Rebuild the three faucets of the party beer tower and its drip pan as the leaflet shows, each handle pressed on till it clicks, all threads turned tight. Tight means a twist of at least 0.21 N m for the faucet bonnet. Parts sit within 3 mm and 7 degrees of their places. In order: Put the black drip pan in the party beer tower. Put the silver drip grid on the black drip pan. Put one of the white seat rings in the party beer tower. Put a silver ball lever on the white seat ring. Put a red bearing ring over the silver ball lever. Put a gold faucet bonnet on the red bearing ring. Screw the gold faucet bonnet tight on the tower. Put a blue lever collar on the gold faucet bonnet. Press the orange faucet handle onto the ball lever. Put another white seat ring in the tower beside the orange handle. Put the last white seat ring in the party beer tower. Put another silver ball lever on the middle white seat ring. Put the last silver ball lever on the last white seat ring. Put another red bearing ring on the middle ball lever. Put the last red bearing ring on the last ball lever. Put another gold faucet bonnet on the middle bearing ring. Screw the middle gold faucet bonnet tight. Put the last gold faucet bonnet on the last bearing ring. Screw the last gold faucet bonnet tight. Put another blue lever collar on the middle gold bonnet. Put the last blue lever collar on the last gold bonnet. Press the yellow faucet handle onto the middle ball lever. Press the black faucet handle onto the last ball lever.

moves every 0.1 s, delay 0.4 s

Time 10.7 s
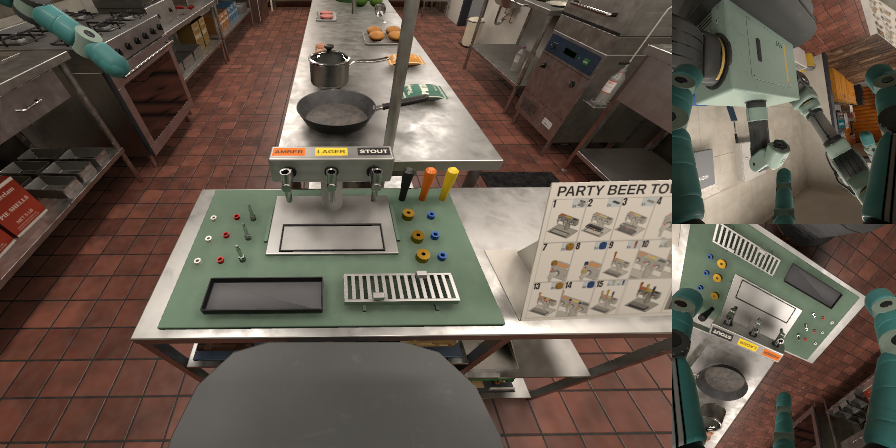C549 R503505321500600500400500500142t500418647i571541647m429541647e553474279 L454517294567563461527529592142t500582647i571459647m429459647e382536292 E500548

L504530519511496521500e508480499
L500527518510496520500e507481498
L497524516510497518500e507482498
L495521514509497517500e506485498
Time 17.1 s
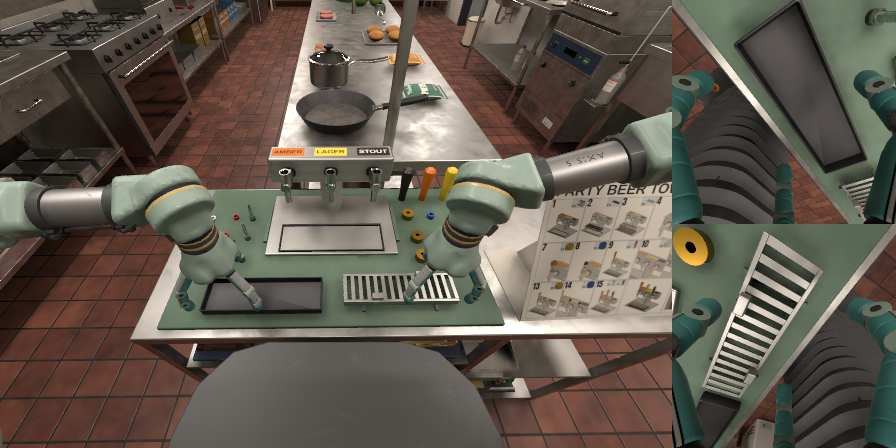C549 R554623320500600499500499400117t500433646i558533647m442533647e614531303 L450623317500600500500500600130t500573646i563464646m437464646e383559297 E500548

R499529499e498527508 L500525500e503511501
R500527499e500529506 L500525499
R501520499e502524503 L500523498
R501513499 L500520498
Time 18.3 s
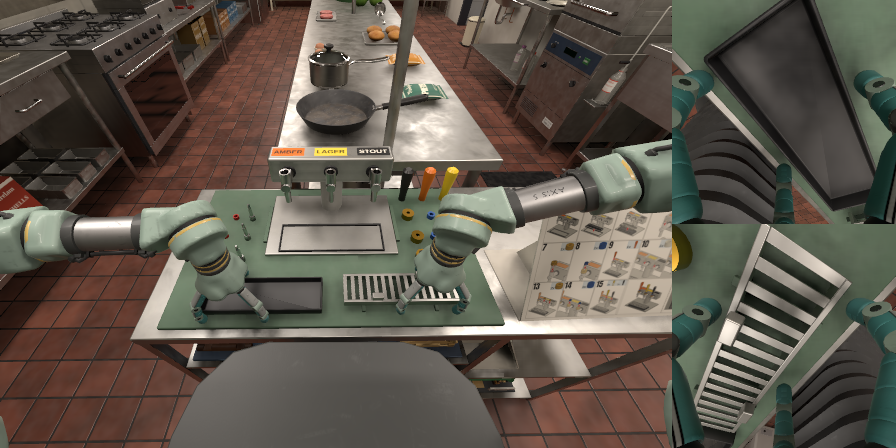C549 R553638321500600500500500400117t500433646i558533647m442533647e613544307 L451639317501600500499500600130t500573646i563464646m437464646e384568297 E500548

Li489506500m511506500
Rt500495500i490494500m510494500 Lt500497500i489506500m511506500
Ri490494500m510494500 Lt500508500i489507500m511507500
Ri490494500m510494500 Li489508500m499500500
Ri490494500m510494500 Lt500504500i495504500m500501500
Rt500508500i497498499m503498499 Lt500488501i492505500m510506500
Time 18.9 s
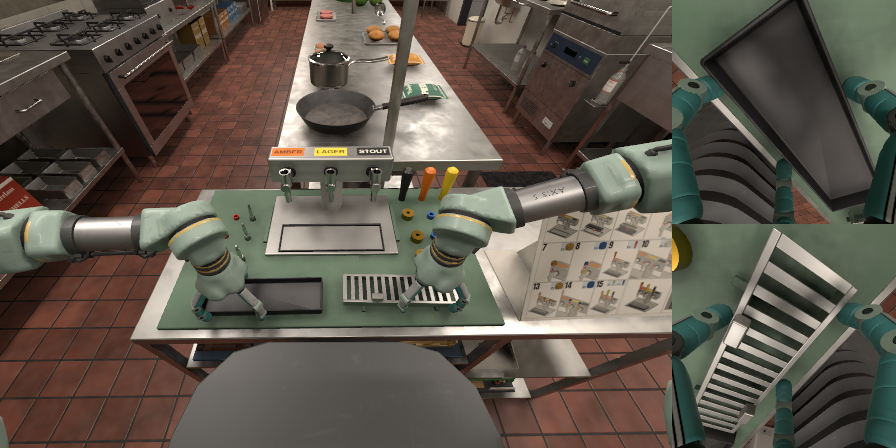C549 R553638321500600500500500400098t500444647i550529647m451529647e613544307 L451639317501600500499500600109t500562646i554468646m446469646e384568296 E500548

Rt500519499i487492497m513492497 Lt500480501i485509499m521513498
Rt500527498i480488494m521488494 Lt500475500i478513496m527516496
Rt500525498i478486494m522486493 Li480514496m520514496
Rt500526498i482484494m518484494 Lt500471498i481517494m518517495
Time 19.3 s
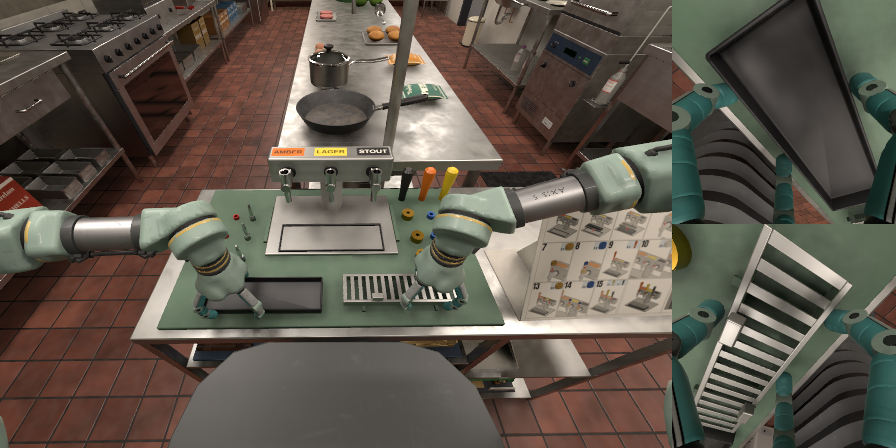C549 R553638321500600500501500400088t500436647i540523647m461523647e613544307 L451639317501600500499500600103t500569646i544474646m450471646e384568297 E500548

Ri489484495m511484495 Lt500473498i486518495m513517495
Ri492484496m508484496 Li487519495m512518495
Ri493483496m507483496
Li489520495m511519496
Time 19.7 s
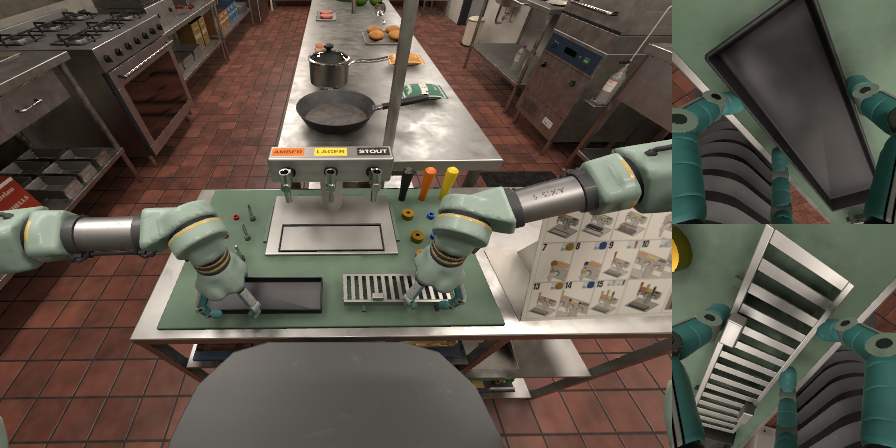C549 R553638320500600500500500400070t500442646i528522645m472522645e613544307 L451639317501600500499500600085t500565647i534475646m465474646e384568296 E500548

Ri494482496m507482496
hold
Ri495482496m505482496 L500494499i490520495m510519496
L500486499
L505475501m508519496
Ri496482496m503482496 L513464505i491520495m508519496
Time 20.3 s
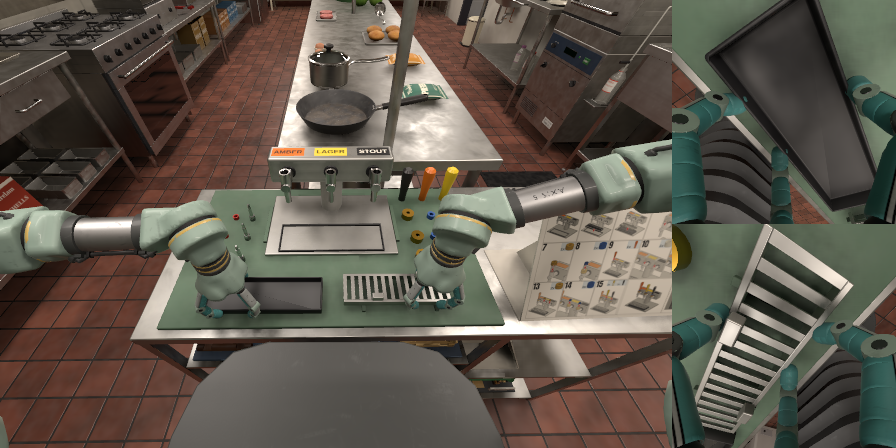C549 R553638320500600500501500400068t500441646i527521645m474521645e613544307 L451639317501600500499500600084t500565646i534475646m465475646e384568297 E500548

L525463511
L537469520i492521496m507519496
Ri497482496m502482496 L544481527
L547491533
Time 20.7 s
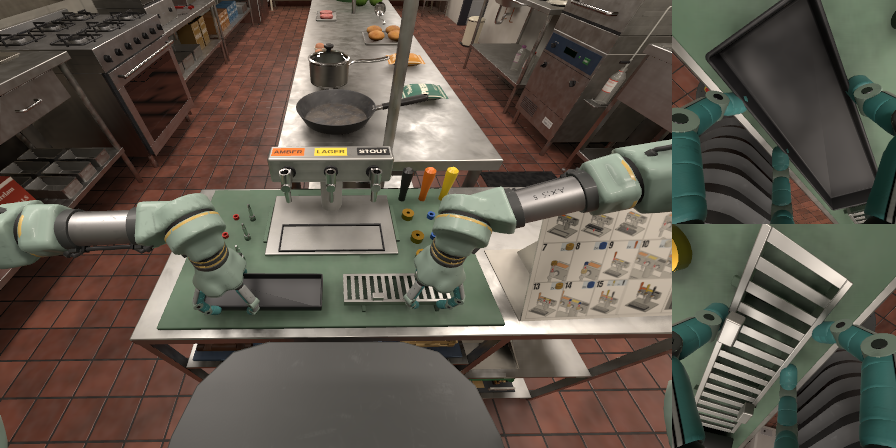C549 R553638320500600500501500400068t500441646i527520645m474521645e613544307 L451635317501600500499500600084t500566645i534476646m465476646e384566297 E500548

Ri498482496m501481496 L546498536i493520496m506519496
L544503538
L541506540
L538510542
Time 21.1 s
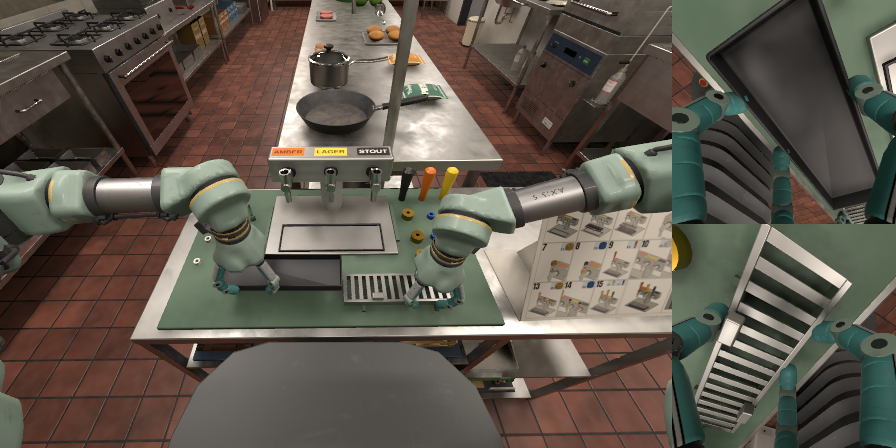C549 R553638321500600500501500400068t500441646i527520645m474520645e613544307 L463625325500600500499500600084t500566645i534477646m465476646e393561306 E500548

L534512543
L530514541
L523512535
L516509525
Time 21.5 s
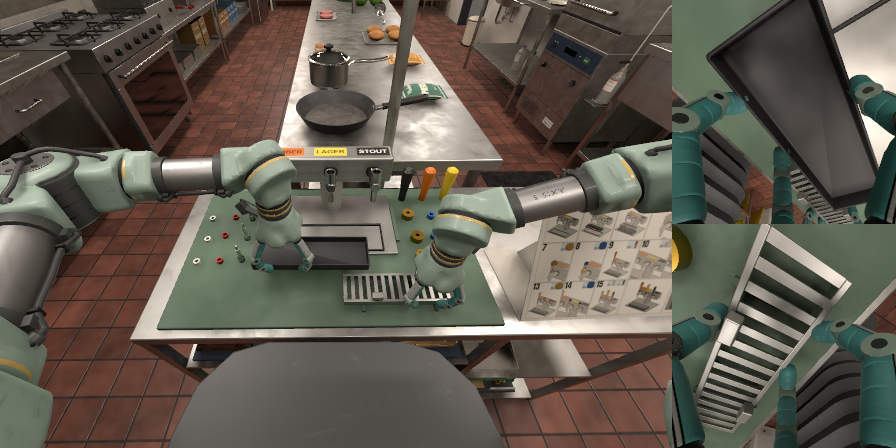C549 R553638320500600500501500400068t500440646i527520645m473520645e612544307 L478627338500600499499501600084t500566645i534477646m464477646e410562316 E500548

L508505515
L503502506
hold
hold
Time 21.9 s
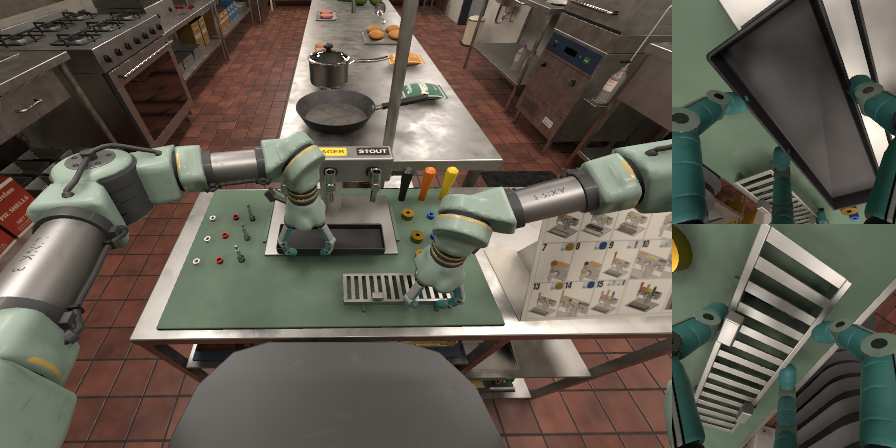C549 R553638320500600500501500400068t500440646i527520645m473520645e612544307 L488632352500600499499501600084t500566645i534477646m464477646e424564321 E500548

hold
hold
hold
hold
hold
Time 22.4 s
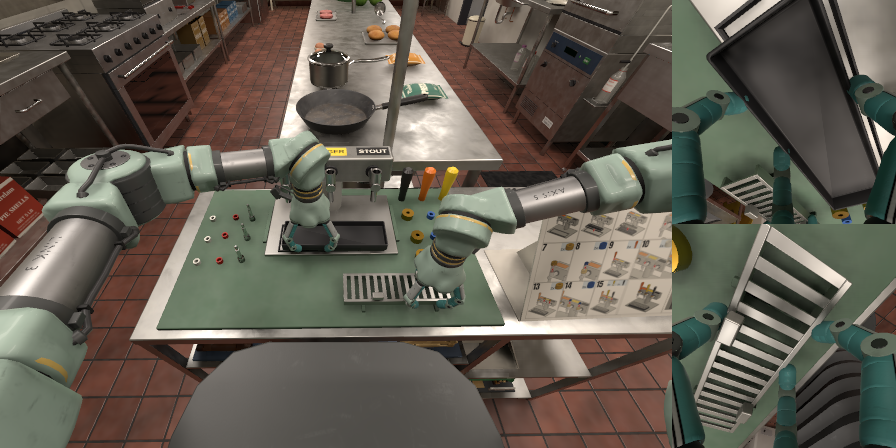C549 R553638320500600500501500400068t500440646i527520645m473520645e612544307 L490633355500600500499500600084t500566645i534477646m464477646e428565322 E500548

L498498500t501471500i492520496m505519497
L497499501
L496499503
L496500504i484513495m519513494
L497500504
L497500504
L497501503m514515495
L497502502
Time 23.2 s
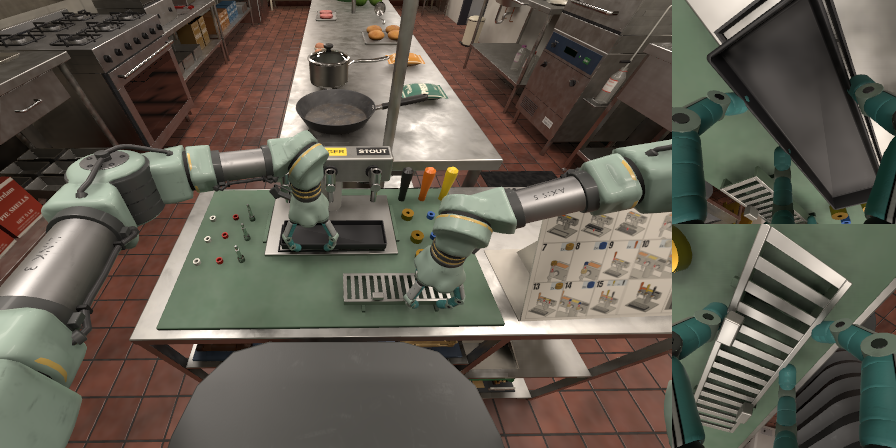C549 R553638320500600500501500400068t500440646i527520645m473520645e612544307 L489633356500600500499500600084t500567645i534477646m464477646e427565322 E500548

L498503501i487517496m511517496
L499504500
Rt500527497i498482497m501482497 L499504499
L500505499
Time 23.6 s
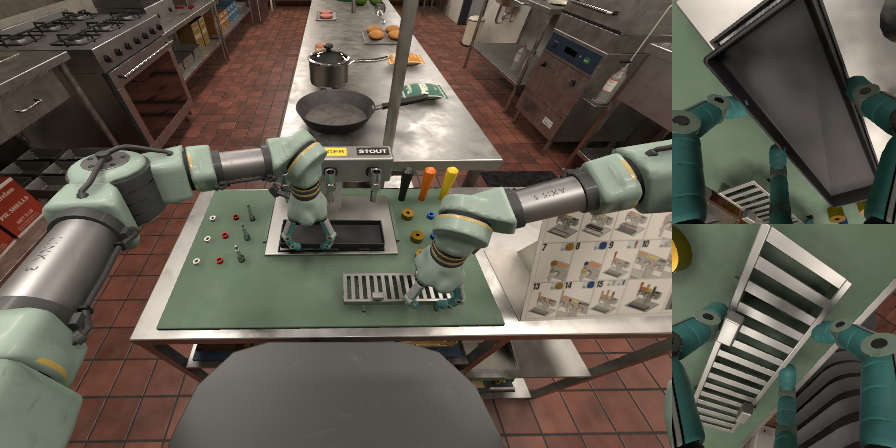C549 R553638320500600500501500400068t500440646i527520645m473520645e612544307 L488634357500600500499500600081t500564646i531474645m469475645e427565322 E500548

L500504499i488517495m510517496
hold
L499498499t500474499i490517495m508517496
hold
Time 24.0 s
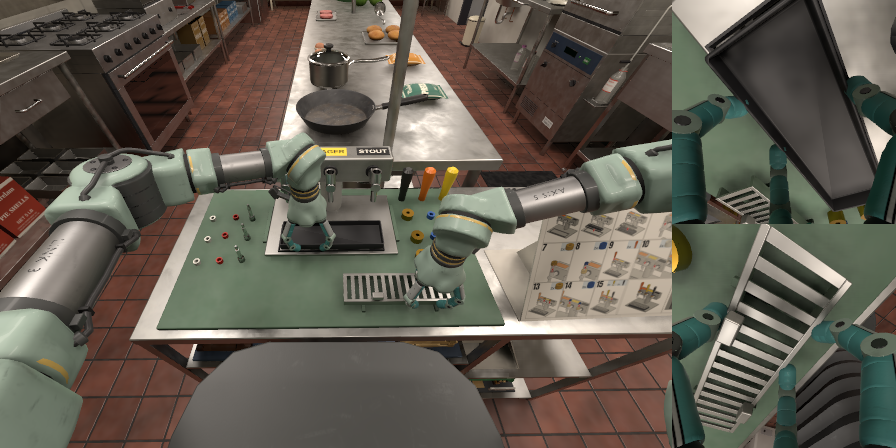C549 R553638320500600500501500400068t500440646i527519645m473520645e612544307 L488636358501600500499500600080t500565646i531475646m469475645e427566322 E500548

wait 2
L500498499m507518497
hold
Lt500476500i490515496m508515497
L500499498t500488501i495507499m504506499
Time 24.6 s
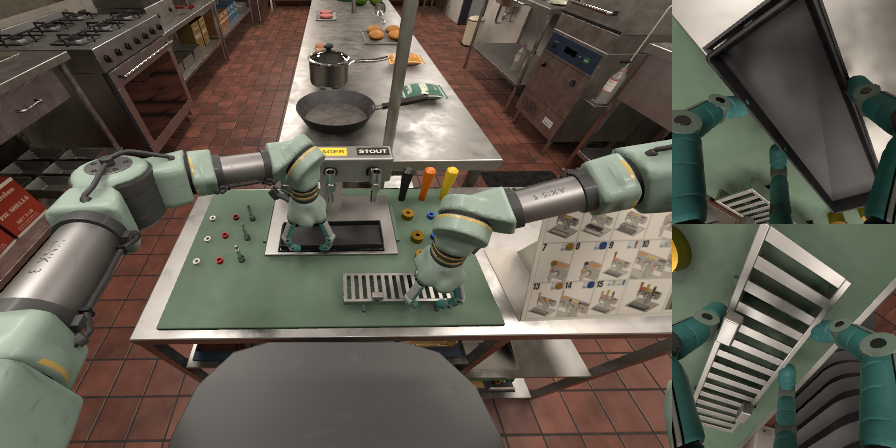C549 R553638320500600500501500400068t500439646i527519645m473519645e612544307 L488637358501600500499500600080t500565646i531475646m469475645e427567322 E500548

Lt500501500i500499500m500499500
Lt500502500i501499500m499499500
Lt500503500i503499500m497499500
Lt500503500i504499500m496499500
Lt500506500i514495500m485495501
Lt500510500i524491500m475491501
Lt500505500i522493500m478493501
Lt500499501m485496500
Lt500494501i506499500
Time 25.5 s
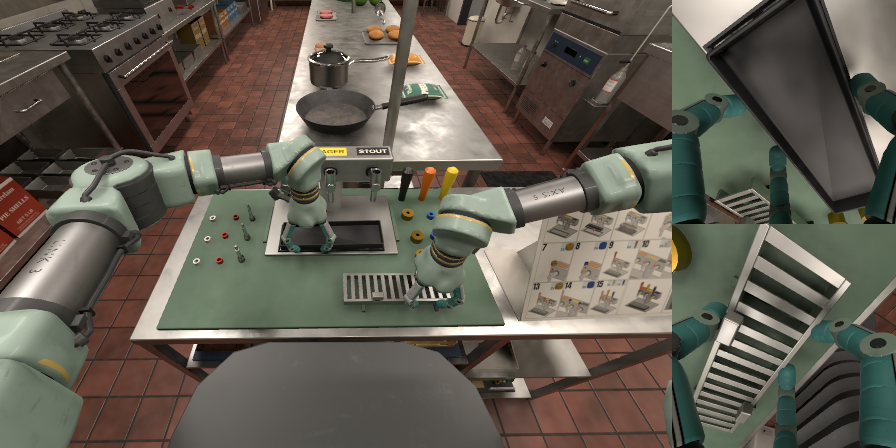C549 R553638320500600500501500400068t500439646i527519645m473519645e612544307 L488637358501600500499500600088t500570646i534473646m467473645e428567322 E500548

Ri487489495m513489495 Lt500492501i502500500
hold
hold
Rt500526498i489486495m511486495
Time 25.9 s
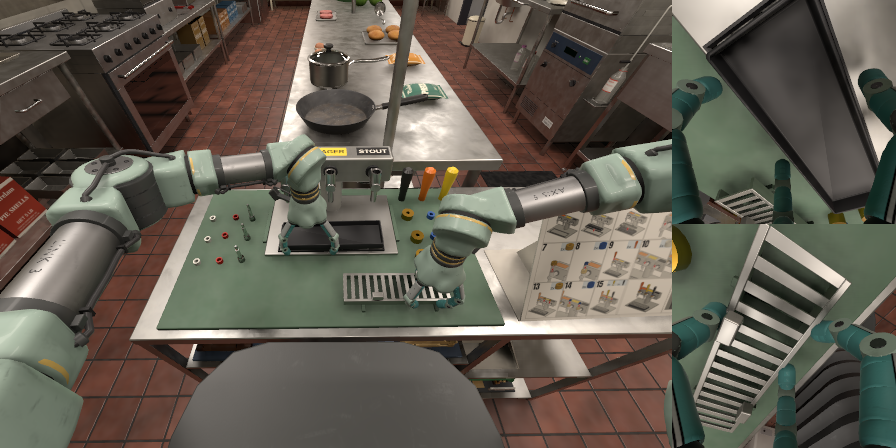C549 R553638320500600500501500400068t500439646i527519645m473519645e612544307 L488637358501600500499500600122t500575646i557466646m443466647e428567322 E500548

L499496499t500499500
Ri491484495m510485495 L499492499
L499486499
L499482499
L499483499
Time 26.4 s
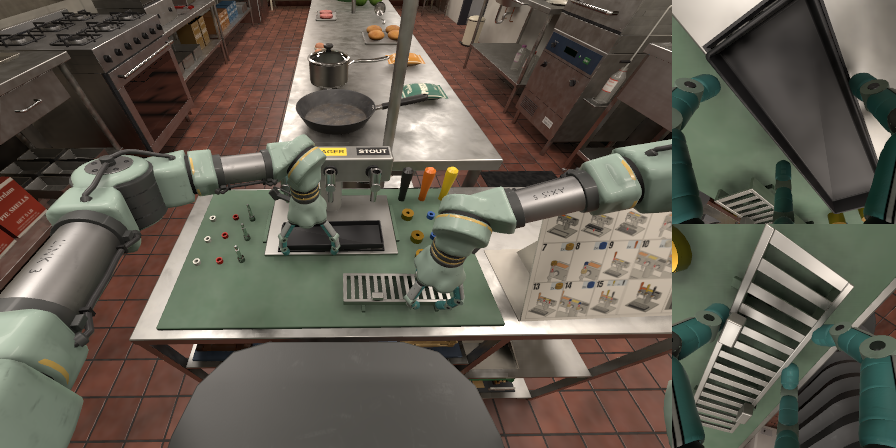C549 R553638320500600500500500400066t500442646i524522645m476521645e612544307 L488637358501600500499500600119t500568647i558466646m442466646e428567322 E500548

Ri491483495m509484495 L500487499
L500491498
hold
hold
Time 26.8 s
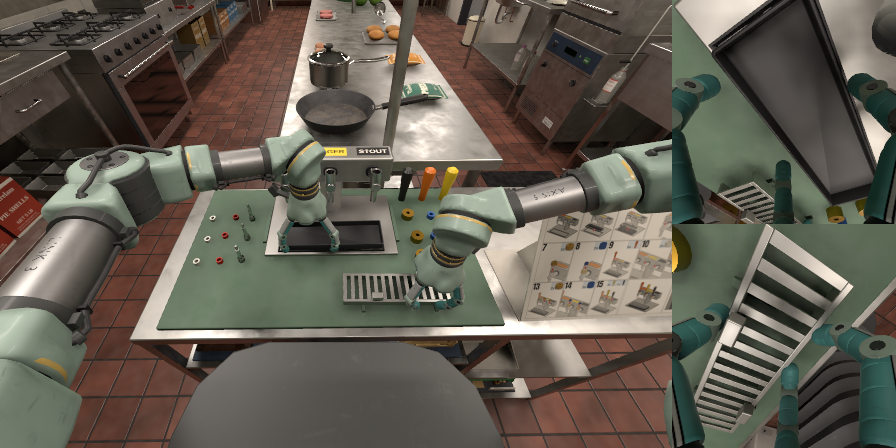C549 R553638320500600500500500400066t500441646i524522645m476521645e612544307 L488633358501600500499500600119t500568647i558466646m442466646e427565322 E500548

L499499499
Ri492483495m508484495
Lt500499500i499501500m501501500
R499494499 L497498494t500491500i492506500m508505500
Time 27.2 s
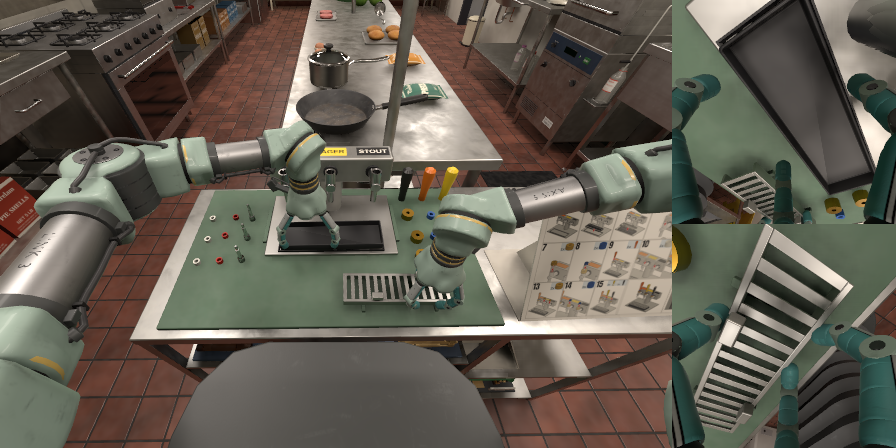C549 R553638320500600500500500400066t500441646i525521645m476521645e612544307 L488630358501600500499500600119t500568647i558466646m442466646e427562322 E500548

R499486499 L493497486t500488500i489507500m510507500
R496475502 L481494476i489507500m510507500
R490464506 L468491468t500494500i489506500m510507500
R480463515 L455489466t500496500i489506500m511506500
R469470524i493483495m507484495 L447489470t500496500i489506500m511506500
R461481531 L442489477500502500500t500494500i490506500m511506500
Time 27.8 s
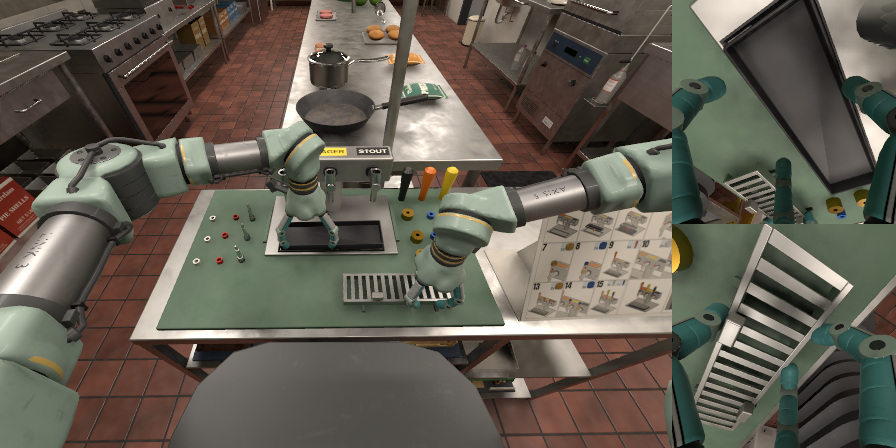C549 R553637320500600500500500400066t500441646i525521645m476521645e612543307 L487630356501600500499500600105t500561647i552470646m448469646e426562322 E500548

R458490534 L439490484499505500500t500492500i490506500m510506500
R458496535 L438491489499513500500t500489500i490506500m510506500
R459499535i494483496m507484495 L438493493499523501500t500488500i490506500m510506500
R459502535 L438494497500531501500t500488500i490506500m510506500
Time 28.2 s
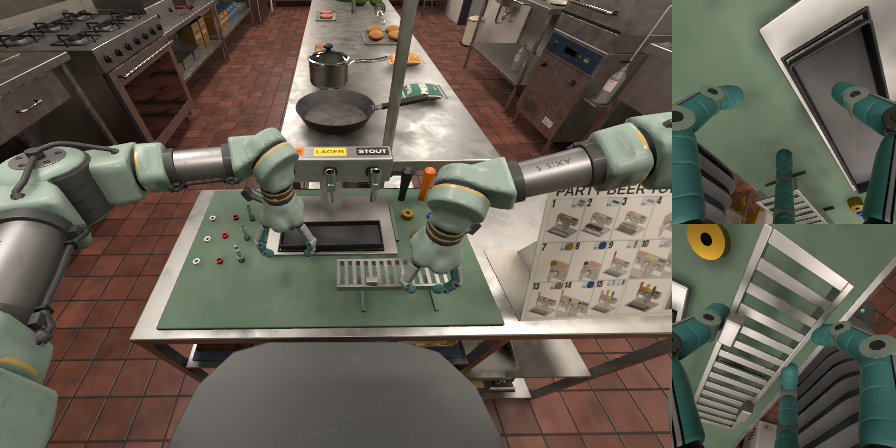C549 R547626325500600500500500400066t500441646i525521645m476521645e608537308 L474627346501600501499499600081t500554647i540477646m460477646e410561317 E500548

R459504535 L437495500501535501500t500488500i491505500m510505500
R461506534501501501500 L437498503501536500500t500488500i496502500m505502500
R464506532 L438502506500536501500t500488500i496502500m504502500
R471506526i495482496 L444509508500532501500t500497499i495503498m505503498
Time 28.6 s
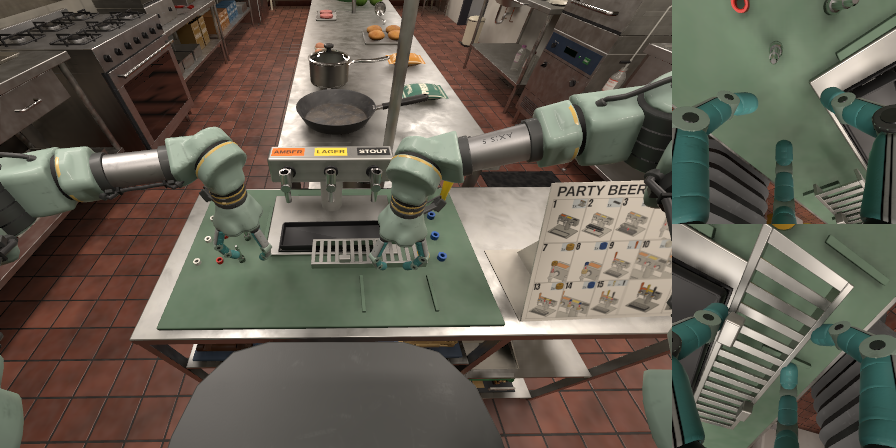C549 R534624337501600500501500400066t500441646i524521644m475520645e594537316 L454624342501600500512500599056t500542647i528484647m471484647e393557306 E500548

R479504518 L452517508500525501500t500490496i484510493m516510493
R489502510 L467521506500516501500t500497499i497502499m503502499
L482521503t500489497i492505496m508505496
R500499501m506484496 L494514500t500501502i508495504m492495504
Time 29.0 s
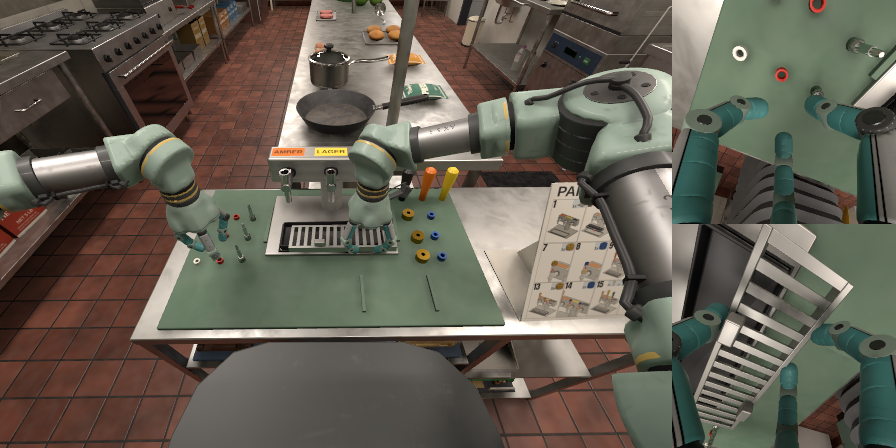C549 R520626349501600500500500400066t500441646i525521645m475520645e579541322 L432624343501600500551499586035t500528647i521488647m479488647e381553294 E500548

Lt500499500i500500501m500500501
L501501499501500500500t500504503i507496504m493496504
hold
Lt500502501
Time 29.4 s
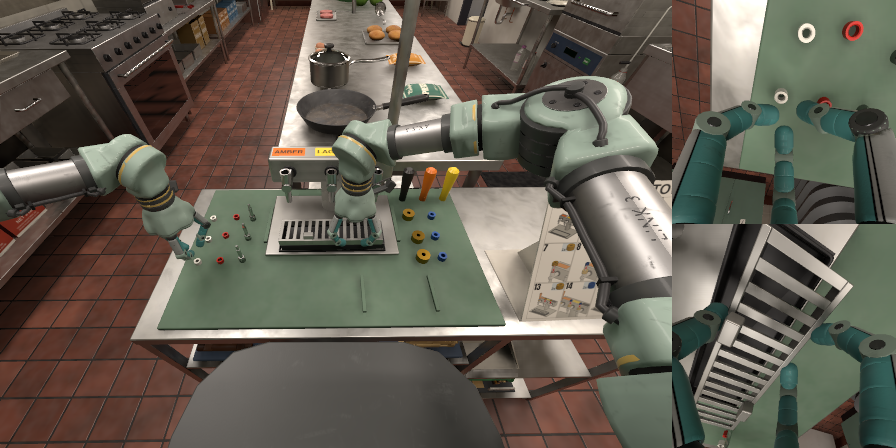C549 R514628354500600500500500400066t500441646i525520645m475520645e573543324 L419631345500600500570500572017t500521645i513493644m488493644e378555290 E500548

hold
Li501499500m499499500
Ri496482496m505483496
R502498498 L503498499
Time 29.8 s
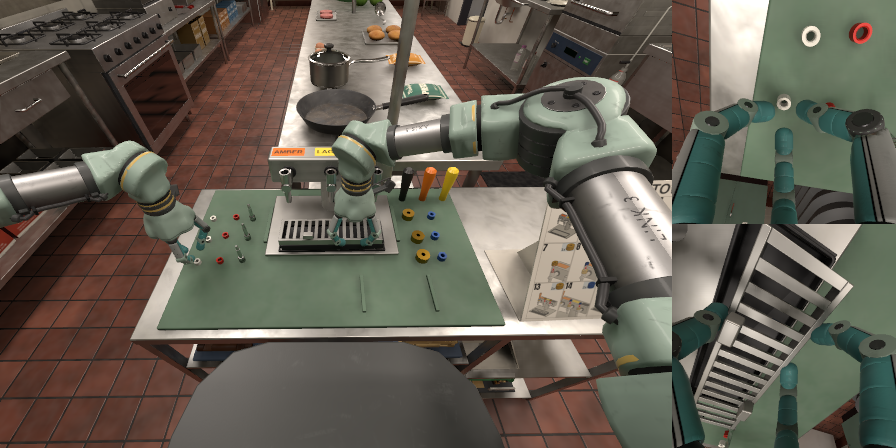C549 R514628355500600500500500400066t500441646i525520645m475520645e573543324 L418633345500600500570500571024t500521647i517490646m483490646e378556290 E500548

hold
hold
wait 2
R502498500500500501500 L501498499
R503499502
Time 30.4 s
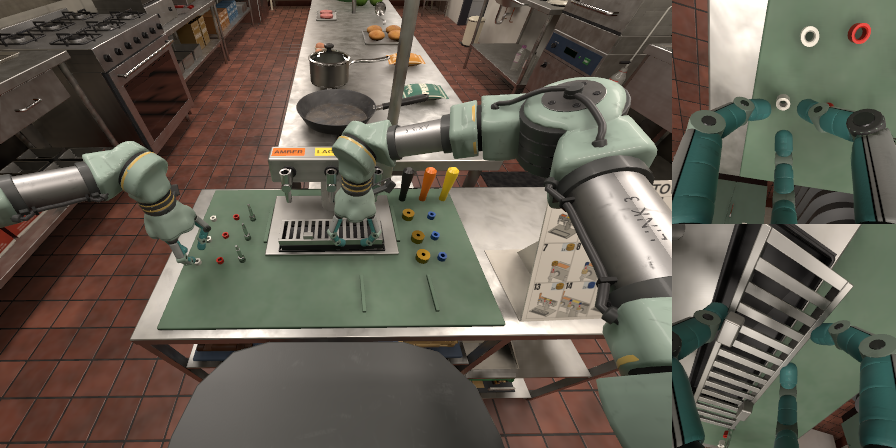C549 R514628354500600500500500400066t500440646i525520645m475520645e573543324 L419633346500600501570500571028t500522646i519489647m481489647e378556290 E500548

R504500504500499502500i497482496m504483495
R504501504
R504501505500499502500
R503500505500499502500
R503500505
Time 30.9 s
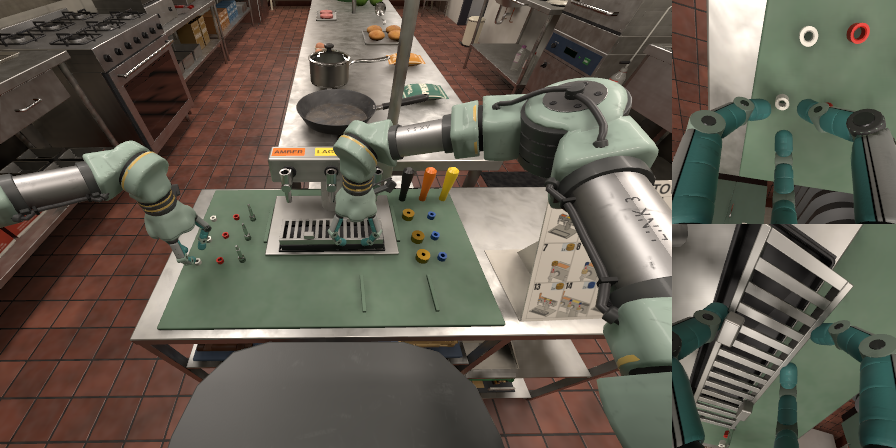C549 R515628355500600500500500400066t500440646i525520645m475520645e573543324 L419633346500600501570500571028t500522646i519489647m481489647e378556290 E500548

R503501503500499502500
R503503502
R502504501
R501505500
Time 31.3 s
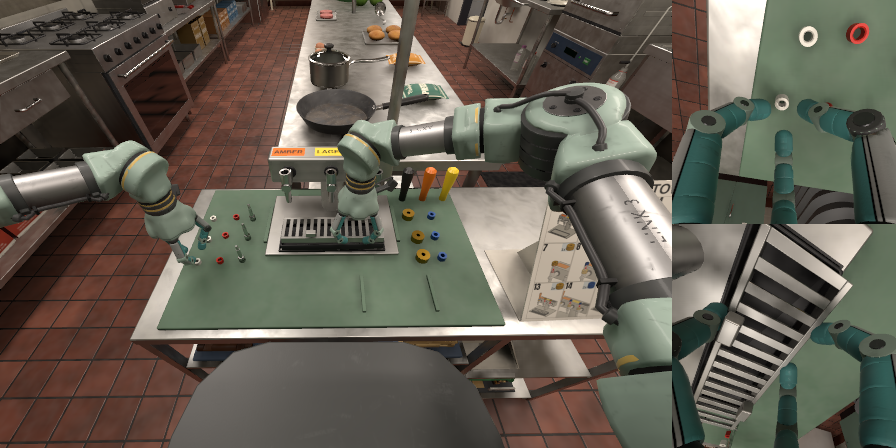C549 R516629357498600500501500400066t500440646i525520645m475520645e574545324 L419633346500600501570500571028t500522646i519489647m481489647e378556290 E500548

R501505499
R501505498
R501505498
R501504498i498483497m503483496
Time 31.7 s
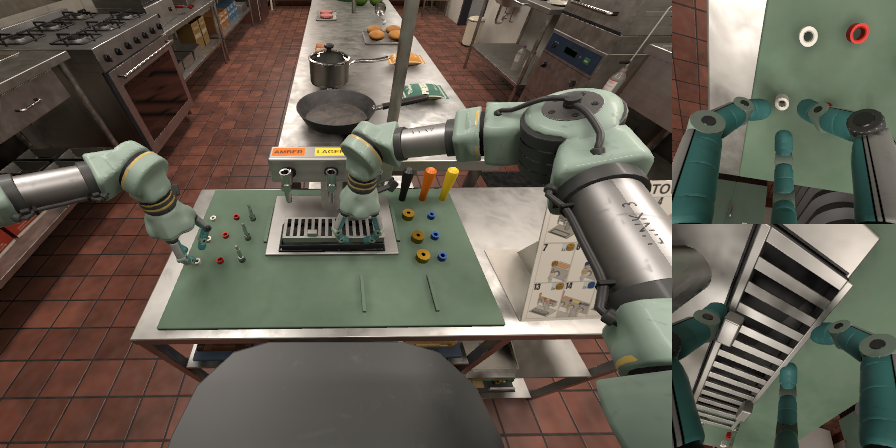C549 R516631358497600499502499400066t500440646i525520645m475520645e574546324 L419633346500600501570500571028t500522646i519489647m481489647e378556290 E500548

R501503499
R501498499
hold
hold
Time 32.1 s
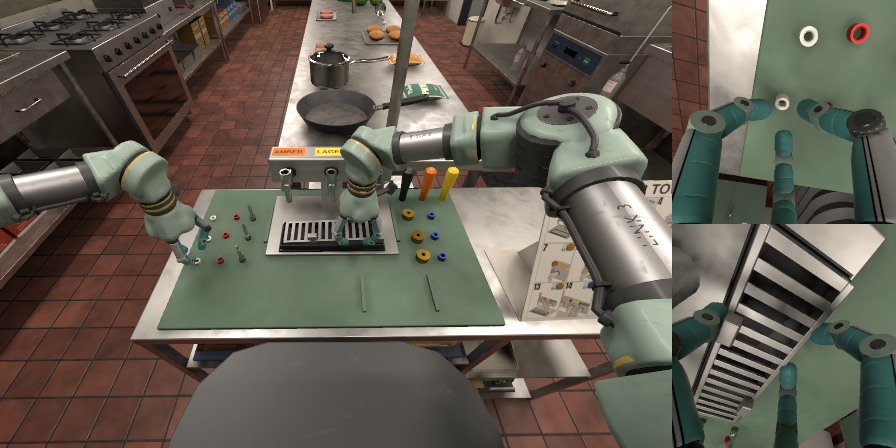C549 R516633358497600500502500400066t500440646i525520644m475519645e574547324 L419633346500600501570500571028t500522646i519489647m481489647e378556290 E500548

hold
hold
hold
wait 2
R500498500
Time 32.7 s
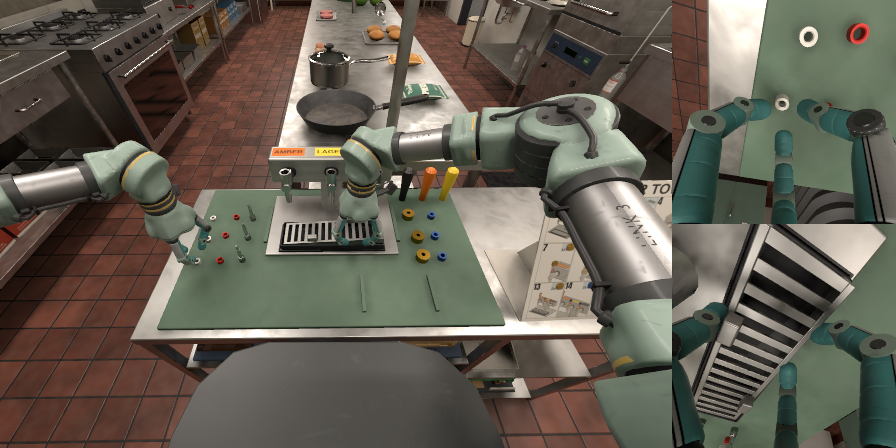C549 R516633358497600499502499400066t500440646i525520644m475519645e574548324 L419633346500600501570500571028t500522646i519489647m481489647e378556290 E500548

R500500500
R500502500
R501503499501500501500
R501498499
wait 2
Ri489489495m510489495
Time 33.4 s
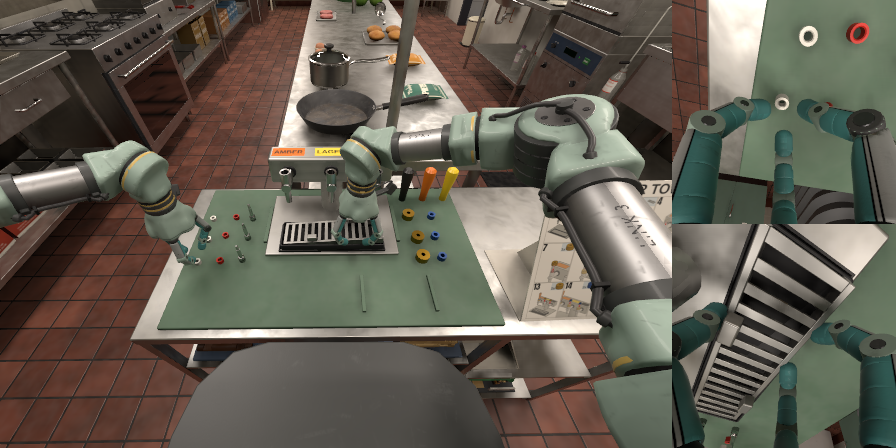C549 R516633359497600499502499400066t500440646i525520644m475519645e574548324 L419633346500600501570500571028t500522646i519489647m481489647e378556290 E500548

hold
hold
hold
hold
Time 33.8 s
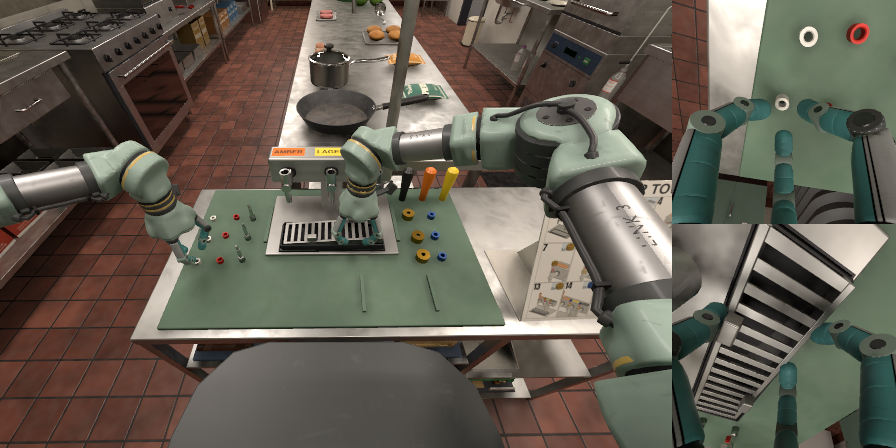C549 R516633358497600500502500400066t500440646i525520644m476519645e574548324 L419633346500600501570500571028t500522646i519489647m481489647e378556290 E500548

R501500498
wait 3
R501499498
R500498498
hold
R501497500
R501497501
hold
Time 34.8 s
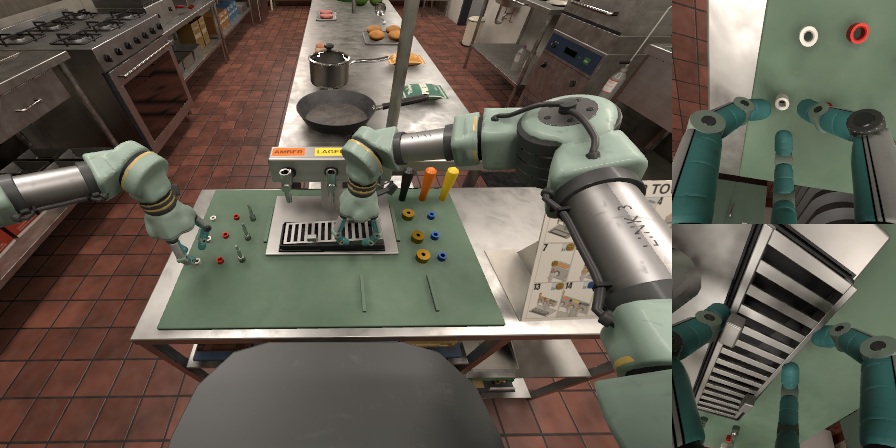C549 R516633358496600500502500400065t500442646i523522644m478521643e575548324 L419633346500600501570500571028t500522646i519489647m481489647e378556290 E500548

R502496500
R502497499
R502499499
hold
hold
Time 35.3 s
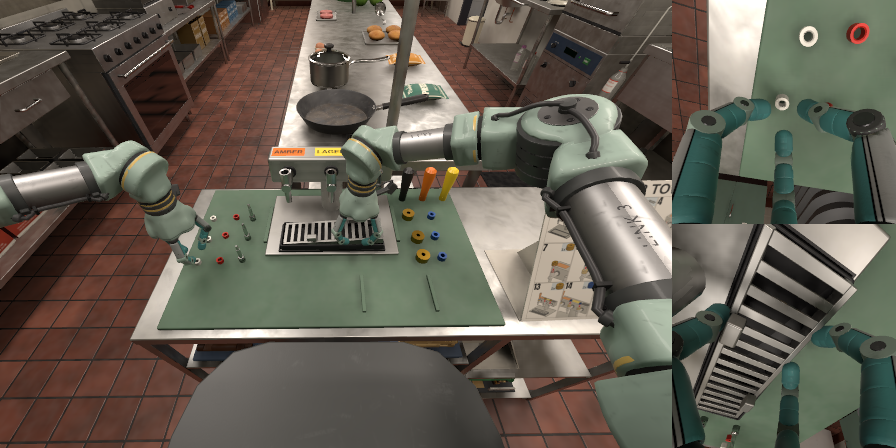C549 R516633359496600500502500400064t500442646i523522644m478521643e574548324 L419633346500600501570500571028t500522646i519489647m481489647e378556290 E500548

hold
R501500499i492485496
hold
hold
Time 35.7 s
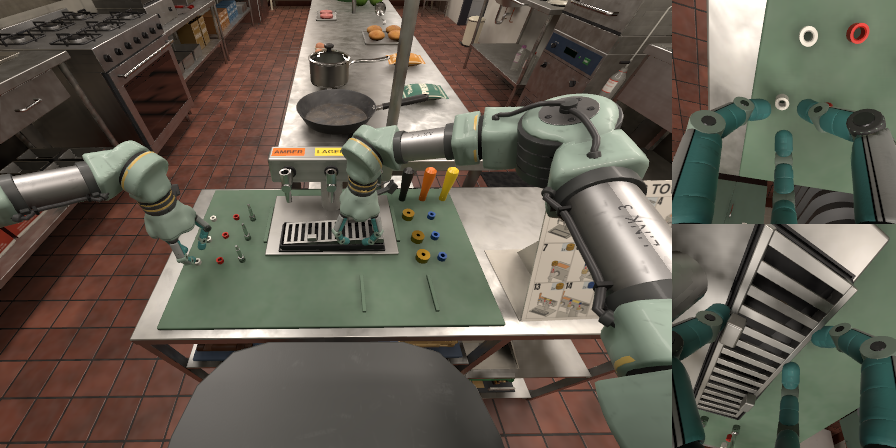C549 R516633359496600500502500400064t500442646i523522644m478521643e575548324 L419633346500600501570500571028t500522646i519489647m481489647e378556290 E500548

R502500498
R502499497
R501498497
R501498497
R501498497
R500497497
Rm506487497
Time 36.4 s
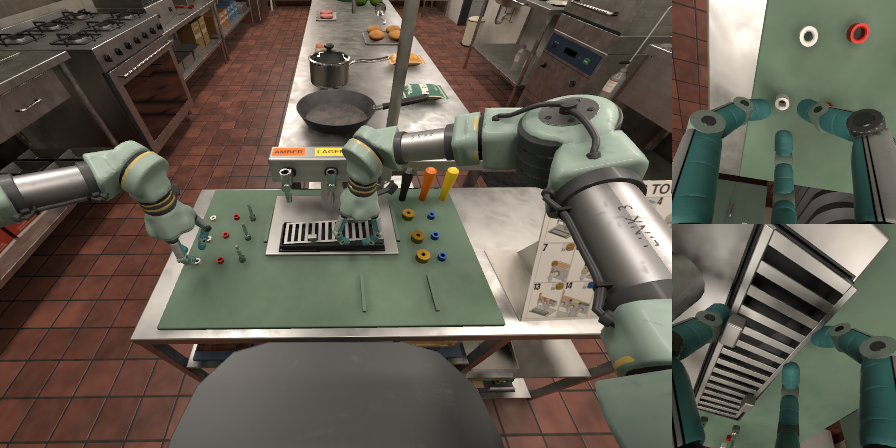C549 R516633359496600500502500400064t500442646i523522644m478521643e575548324 L419633346500600501570500571028t500522646i519489647m481489647e378556290 E500548

R499499499
hold
R500500499
hold
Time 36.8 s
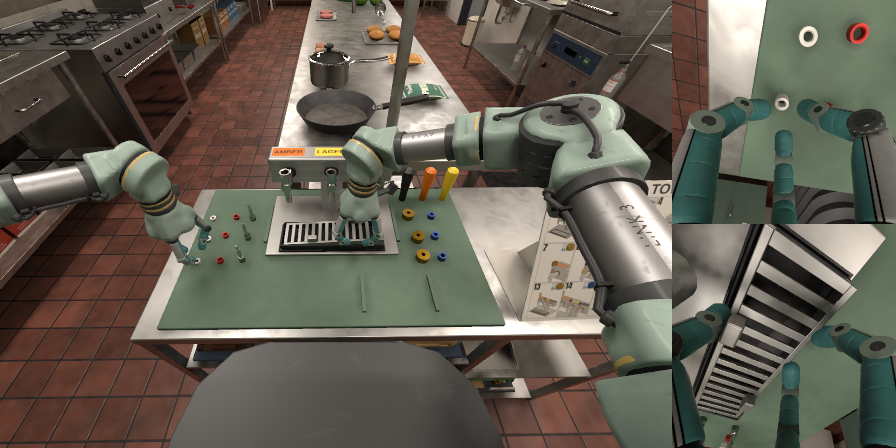C549 R516633358496600500502500400064t500442646i523522644m479521643e575548324 L419633346500600501570500571028t500522646i519489647m481489647e378556290 E500548

hold
hold
R500498500
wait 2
R500497500
hold
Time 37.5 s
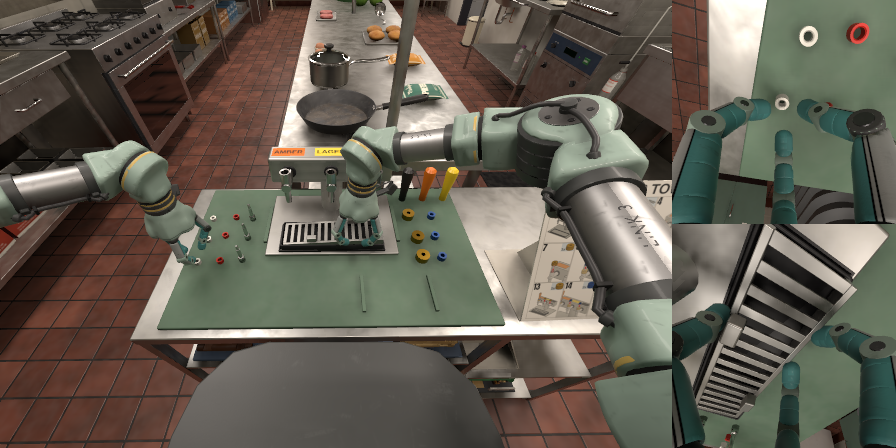C549 R516633358496600500502500400064t500442646i523522644m479521643e575548324 L419633346500600501570500571028t500522646i519489647m481489647e378556290 E500548

R500498500
R501500499
Ri492484495m505486497
hold
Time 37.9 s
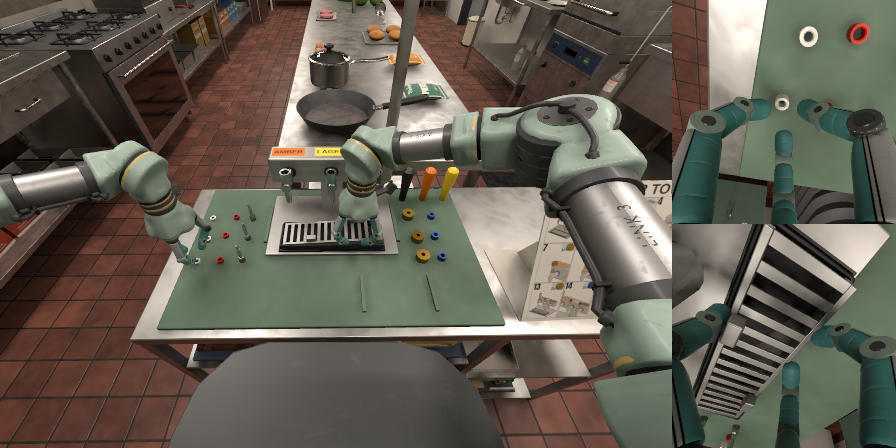C549 R515633358496600500502500400064t500442646i523522644m479521643e574548324 L419633346500600501570500571028t500522646i519489647m481489647e378556290 E500548

R501499499
R501500499
hold
R501500499
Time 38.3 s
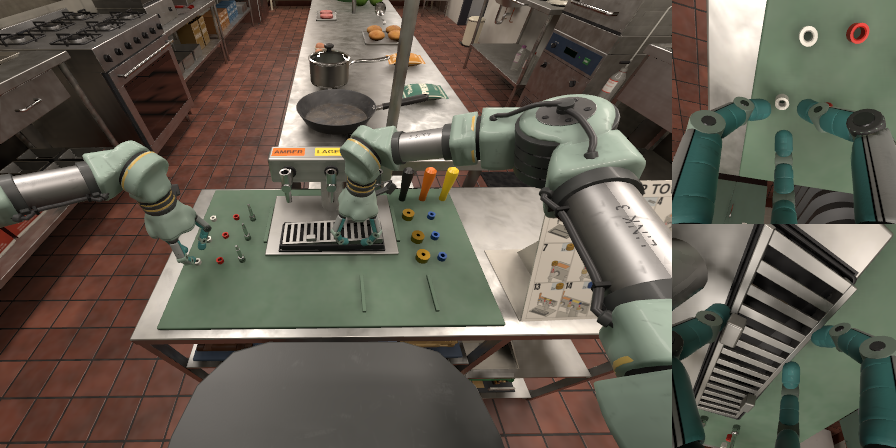C549 R515633359496600500502500400064t500442646i524522645m479521643e574548324 L419633346500600501570500571028t500522646i519489647m481489647e378556290 E500548

R501500499
hold
R501501499500500501500
R501501499500500502500
